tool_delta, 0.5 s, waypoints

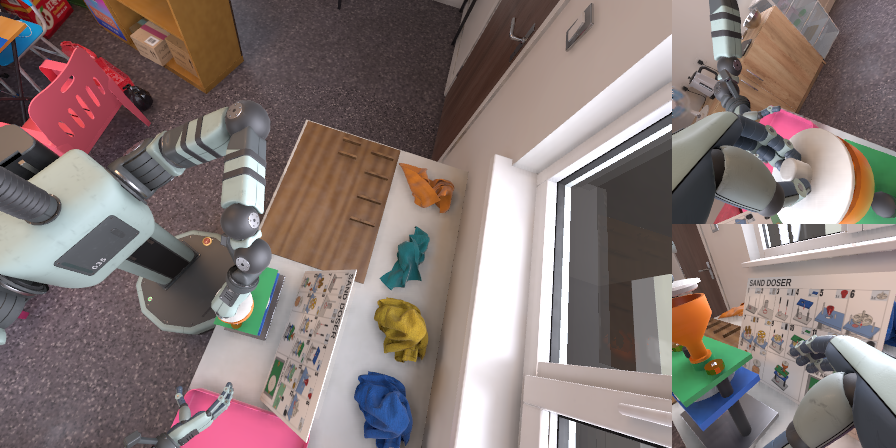R -241 866 -115, -4 50 86, 100 -1 5, 81, tips 13 -19 98, 18 98 99, 4 98 100, -11 99 97. L -175 758 76, -1 100 0, 60 1 80, 13, tips 12 -26 104, 19 -52 105, 5 -50 105, -8 -36 47. Base. Camera 1829, 9 93 35, 100 -10 0

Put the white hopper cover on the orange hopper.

R500500500500500501499t500500500i499500500m500500500r500499500 L502496506503498500487t501487496i500506498m500507497r500501501 B500500500
